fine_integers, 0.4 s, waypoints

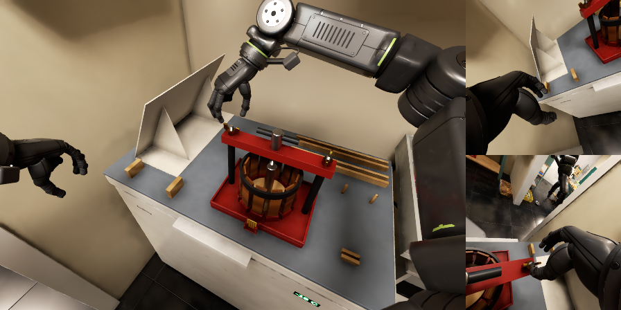R 527 -143 286, 0 0 -100, -5 100 0, 41, tips 13 13 104, 20 67 105, 5 67 105, -8 34 56, -18 33 50. L 455 189 253, 1 0 -100, -91 42 -1, 39, tips 13 -13 105, 20 -64 105, 5 -65 105, -9 -34 55, -18 -33 50. Base. Head -17 44. Camera 132 -24 556, 69 -21 -70, -30 -96 0
52686,-14323,28617,803,-31373,-62,4129,1293,1275,10449,2000,6651,10549,545,6676,10524,-822,3357,5562,-1787,3283,4999,45526,18941,25320,-16856,26470,-90,3880,1290,-1328,10463,1955,-6445,10519,486,-6490,10518,-852,-3364,5544,-1833,-3273,5030,0,0,0,-2997,7674

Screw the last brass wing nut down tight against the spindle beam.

52887,-14396,27703,778,-31394,-39,3701,1284,1559,10448,2000,6252,10549,545,6276,10524,-835,3383,5605,-1757,3274,5005,45504,18963,25332,-16900,26428,-96,3906,1304,-1252,10461,1953,-6462,10521,486,-6543,10513,-855,-3372,5563,-1789,-3275,4949,5,-3,1,-2888,7700
